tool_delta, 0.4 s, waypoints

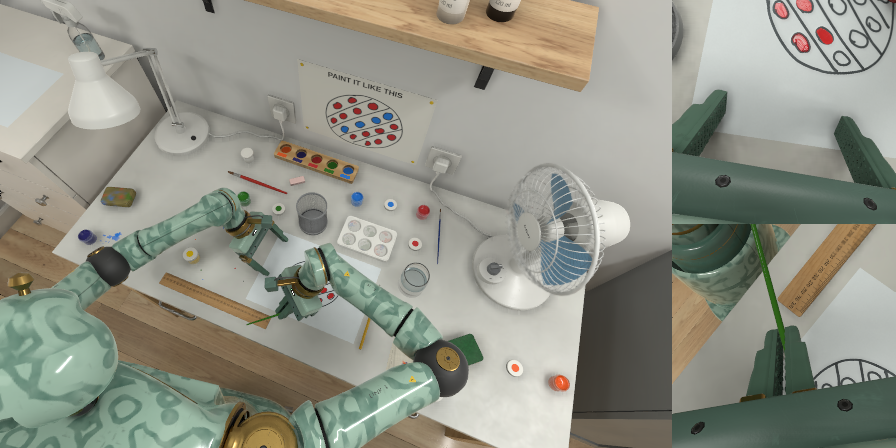R -119 894 222, -48 84 -26, -48 0 88, 5. L -157 933 386, 50 84 -22, -41 0 -91, 96. Base. Camera 1700, 1 89 46, 100 -1 0

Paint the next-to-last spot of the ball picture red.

R498504499499500500496 L497500503500498500500 B500500500
